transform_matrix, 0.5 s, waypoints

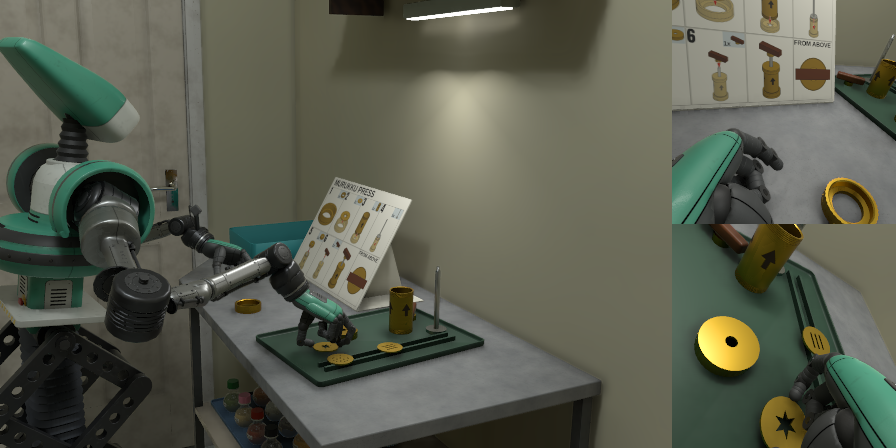R 414 -434 859, 0 0 -100, 82 -57 1, 29, tips 17 17 107, 16 78 108, 6 45 63, -10 42 56, -22 41 51. L 432 -12 899, -15 -71 -69, -98 20 -1, 53, tips 15 0 124, 15 -93 125, 6 -44 74, -10 -40 66, -21 -39 60. Base. Camera -368 -1594 1424, 56 80 -21, 82 -57 0
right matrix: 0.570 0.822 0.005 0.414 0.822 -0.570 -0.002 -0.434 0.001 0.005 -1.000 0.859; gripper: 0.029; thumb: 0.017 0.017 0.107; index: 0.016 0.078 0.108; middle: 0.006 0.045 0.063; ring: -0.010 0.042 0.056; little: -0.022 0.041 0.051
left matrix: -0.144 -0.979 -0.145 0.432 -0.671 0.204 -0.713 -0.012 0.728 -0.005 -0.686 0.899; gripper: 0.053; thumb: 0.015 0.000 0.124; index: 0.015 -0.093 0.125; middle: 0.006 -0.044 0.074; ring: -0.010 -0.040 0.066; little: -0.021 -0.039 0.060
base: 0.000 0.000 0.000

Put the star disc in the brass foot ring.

right matrix: 0.028 1.000 0.001 0.414 1.000 -0.028 -0.003 -0.247 -0.003 0.001 -1.000 0.875; gripper: 0.014; thumb: 0.017 0.022 0.105; index: 0.017 0.071 0.106; ring: -0.011 0.043 0.056; little: -0.022 0.042 0.050
left index: 0.015 -0.094 0.125
